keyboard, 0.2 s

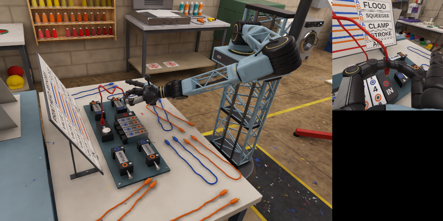R -161 587 1014, -97 23 3, 3 0 100, 0, tips 0 -13 159, 30 115 165, 0 9 161, -30 114 165. Base. Camera 746, 4 54 84, 100 -8 0

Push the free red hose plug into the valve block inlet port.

> a1 f25 thumb 0 1 -2 middle 0 -1 0 ring 0 -5 3
